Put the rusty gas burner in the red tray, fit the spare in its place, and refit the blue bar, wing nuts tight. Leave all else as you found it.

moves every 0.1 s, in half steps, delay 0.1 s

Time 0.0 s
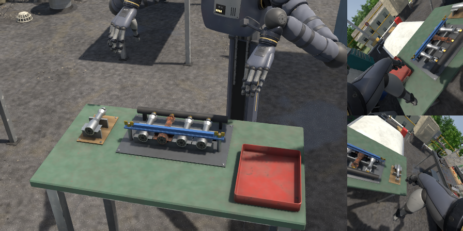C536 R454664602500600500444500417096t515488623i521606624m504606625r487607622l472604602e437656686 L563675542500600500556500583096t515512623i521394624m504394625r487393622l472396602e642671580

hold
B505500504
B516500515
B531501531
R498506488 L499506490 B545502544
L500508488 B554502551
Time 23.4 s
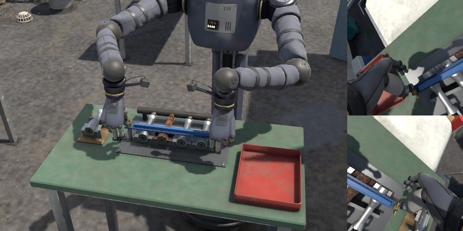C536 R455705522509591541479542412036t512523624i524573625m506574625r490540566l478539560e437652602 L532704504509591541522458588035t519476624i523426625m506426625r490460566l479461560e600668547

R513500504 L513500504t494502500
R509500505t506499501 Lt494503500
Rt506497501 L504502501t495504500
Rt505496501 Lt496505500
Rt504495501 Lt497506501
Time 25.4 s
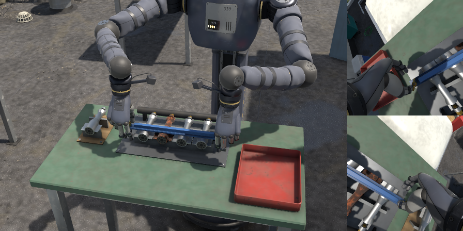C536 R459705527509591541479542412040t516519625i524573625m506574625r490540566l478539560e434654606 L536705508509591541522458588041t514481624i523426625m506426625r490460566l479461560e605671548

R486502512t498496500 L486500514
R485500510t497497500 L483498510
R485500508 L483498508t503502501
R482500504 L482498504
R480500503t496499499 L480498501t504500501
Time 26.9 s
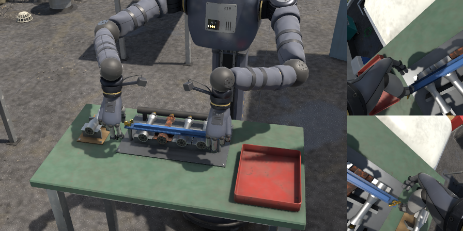C536 R452705524510591541479542412041t511517624i524573625m506574625r490540566l478539560e435653604 L529705506510591541522458588041t519481624i523426625m506426625r490460566l479461560e598669547

R513496488t503506500 L514494488t496495499
R515494492t504505500 L517494494t496496500
R518494496 L518496498t495498500
R518494498t505503499 L516498502t495501500
R518496502t505502500 L515500506t494502500
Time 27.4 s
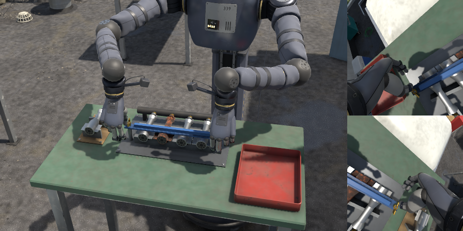C536 R455705522509591541479542412036t512522624i524573625m506574625r490540566l478539560e437652602 L532704504509591541522458588034t518475624i523426625m506426625r490460566l479461560e600669547

R517498506t506500500 L516502510t494504500
R516500510t505498500 L514502512
R514500512t506497500 L510500515t497506501
R510502515t505495501 L506502515t497506501
R506502515t503494501 L502504516t498507501
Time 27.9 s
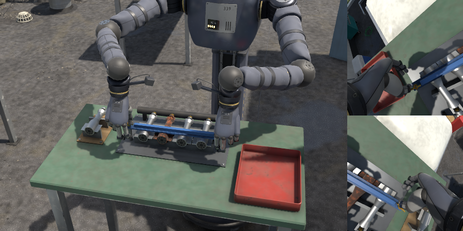C536 R458704524509591541480542412034t517525623i524573625m506574625r490540566l478539560e436652603 L535704506510591541521458588036t513477624i523426625m506426625r490460566l479461560e604670548

R502504516t501494501 L498504516t501502500
R498506514t498497500 L494506515t503500500
R494508515t497499500 L489504512
R492506513t497500500 L487500510
R489502510 L487498508
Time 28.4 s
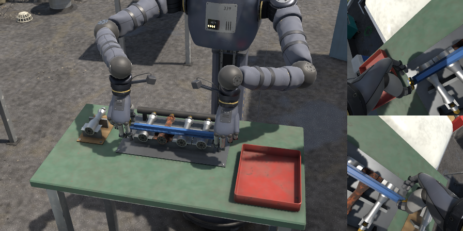C536 R458706528509591541479542412040t517519624i524573625m506574625r490540566l478539560e433653607 L534705510509591541522458588040t514481625i523426625m506426625r490460566l479461560e604672548

R489498508 L487498506
R489498506 L488498502
R490498503 L490500499
R495498505 L494500503
R499498506 L499498504
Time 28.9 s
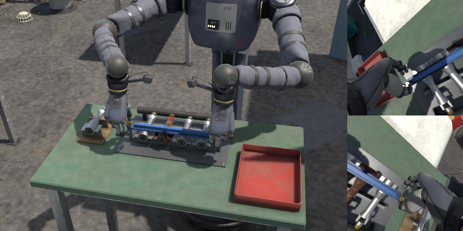C536 R455705529510591541479542412040t516519624i524573625m506574625r490540566l478539560e432653608 L531705511510591541522458588040t514481625i523426625m506426625r490460566l479461560e602672548

R499500504 L498498502
R496500503498502500500 L498500500498500500500
R498500502494506503500 L498500502494502501500
R501498504491512505500 L503498506490504503500e518502502
R503496508485520508500 L505496507485506506500
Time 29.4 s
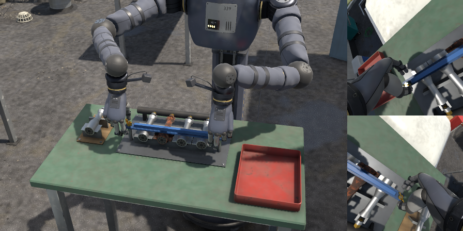C536 R455705530509592538476539411040t515519624i524573625m506574625r490540566l478539560e430654611 L530705511509592538523460589040t515481625i523426625m506426625r490460566l479461560e603672548

R505496509479524509500 L507498509479508507500
R505498509477526511500 L508498511477510507500
R505498509477528511500 L508498511475512508500
R505498509477528511500 L508498511475512509500
R506498511479528511500e492502513 L510498511475510509500
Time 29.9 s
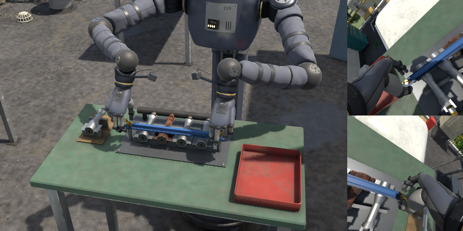C536 R456705532507598518453519414040t515519624i524573625m506574625r490540566l478539560e426655617 L532705513506598518533481593040t515481625i523426625m506426625r490460566l479461560e613675551

R507498509479526511500e495498507 L508498511477508507500
R505498507481524509500 L505498509483508506500
R503498506487518506500 L503500506489506506500
R503500504493510505500 L503500504492504503500
R502500502496504503500 L502500502
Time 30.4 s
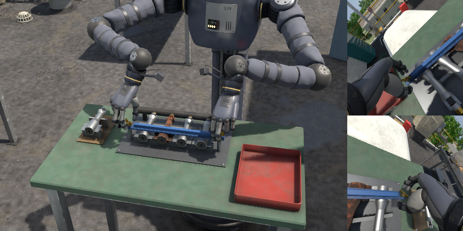C536 R457704533501600501435501424040t515519624i524573625m506574625r490540566l478539560e425655618 L534704515500600501540499592040t515481625i523426625m506426625r490460566l479461560e620678553

L502500500498500500500
L500500500
R498500500500500500500
hold
R500500500
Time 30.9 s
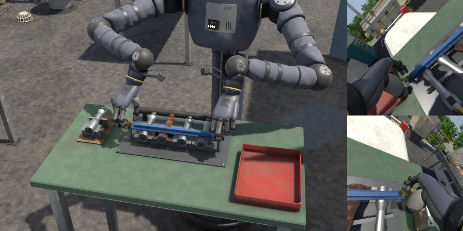C536 R457704533500600499434499425040t515519624i524573625m506574625r490540566l478539560e425656618 L534704515500600500540500592040t515481625i523426625m506426625r490460566l479461560e621678554

hold
hold
R500498500500506500500t500505500i500496500m500496500 L500498500500506500500t500494500i500504500m500504500
R500498500502512500500 L500496500500512500500
R502500500502514500500t500505500i500496500m500496500 L502498500500512500500t500495500i500504500m500504500
R502502500500510500500t500504500i500496500m500496500 L502502500500510500500t500495500i500504500m500504500e508490499
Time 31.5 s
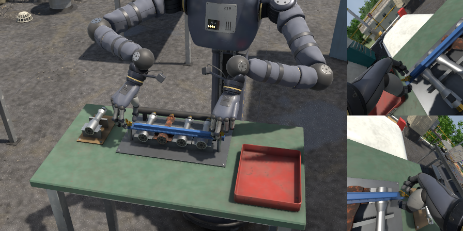C536 R457704533500600500430500429032t516523624i524570625m506571625r490540566l478539560e426656617 L534704515500600500545500589032t515476625i523429625m506429625r490460566l479461560e621677554

R500502500t499504500i500496500m500496500 Lt500495500i500504500m500504500
R500500500500502502500t499504500i500496500m500496500 Lt500495500i500504500m500504500
Rt500504500i500496500m500496500 Lt500495500i500504500m500504500
R500500500500500500500t500504500i500496500m500496500 Lt500496500i500504500m500504500
R500500500t500504500i500496500m500496500 Lt500495500i500505500m500504500
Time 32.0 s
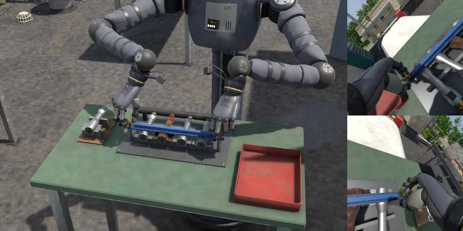C536 R457705533499600500427500431021t515529624i524564625m506565625r490540566l478539560e427656616 L534704515500600500548500588019t515469625i523435625m506435625r490460566l479461560e623676554

Rt500504500i500495500m500496500 Lt500495500i500505500m500504500
Rt500504500i500495500m500496500 Lt500495500i500505500m500504500
Rt500504500i500495500m500496500 Lt500495500i500505500m500504500
Rt500504500i500495500m500496500 Lt500500499i500503500m500504500
Ri499500500m500496500 Li500500499m500505500
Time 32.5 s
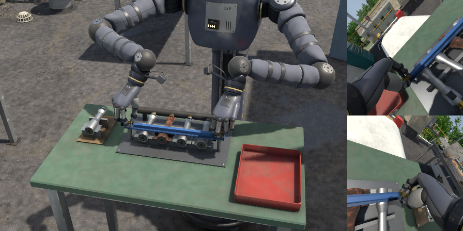C536 R457705533500600500428500431008t515534625i524557626m506558625r490540566l478539560e427656616 L534704515500600500548500588008t515465625i524441626m506442625r490460567l479461560e623676554

Ri499498499m500499500 Lt501495499i500503499m500501500l500500499
R500500500500496500500t501508497i499496498m500498498r500500498l500500498 L500500500500496500500t501488497i499505499m500501499r500500498l500500498
R500500500500474500500t501511496i499494498m500497498r500500497l501500497 L500500500500474500500t501485496i499506498m500502498r500500497l501500497
R500500500500448500500m500496498r500500497 L500500500500448500500t501487496i499506498r500500497
R498500502500436500500i499494498m500495498r500500497l501501497 L498500500500436498500i499507498m499504498r500500497l501499497
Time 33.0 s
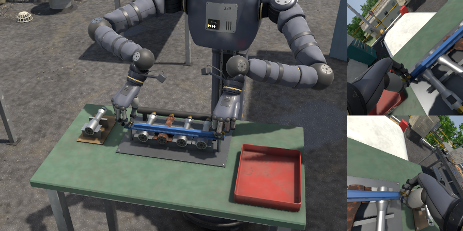C536 R457705533499600500442500418006t515536624i524557625m506558625r490540564l479539557e424656620 L534704515499600500530500595006t514463624i524442626m507442625r490460564l479461557e619678553

R498500502500434498500r500500497 L498500500500434498500t502487496r500500497
R500500500500434498500t501511497i499493498m500494498r500500497l500500498 L500500498500434500500t502485495i498508497m499505497r500500497l500500498
R500496500500438500500t501512496i498492498m500493497r500500497l500500498e484486528 L502496498500438500500i498508497r500500497l500500498
R500484500500458500500t501513496l500500498 L502484498500458498500t503484495m500505498l500500498
R499470496500480500500r500501497l500501498 L499468494500480498500m500504499r500499497l500499498e474480487
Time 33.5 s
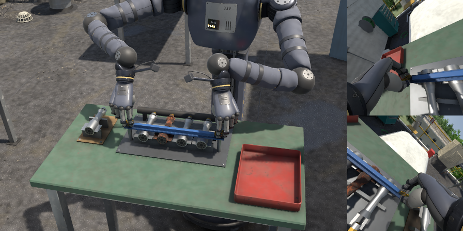C536 R457703533500600500493500400005t515537624i524556626m507558625r490540560l479540554e419653628 L534703515500600500477500597005t514463625i524442626m506444624r490460560l479460554e604680552

R497466476500488500500l500501498 L495466476500496500500l500499498
R491472451500488500500l500501498 L489474451500506500500
R483490424500488500500t502514495r500501499 L481492424500514500500t502486495i498510497m500504498r499499498l500499498
R479508404500490500500 L477508404500520500500
R478530400500490500500e549510429 L474528401500522500500
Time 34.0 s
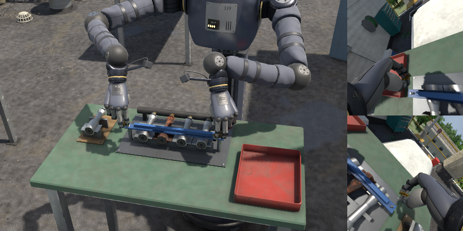C536 R454699518500600501504501400005t515537624i524555626m507558625r490541557l478541551e425652617 L530699500500600500483500599004t515461624i524441626m506443625r490459556l478458551e600673549

R479544406498492500500r499501499e555516430 L477544408500518500500r500498499
R481562422498496500500e558528436 L481562422498512502500
R486578439e557536446 L483576438
R490578459e547532461 L488578459498502500500
R494566475e537530475 L493566477
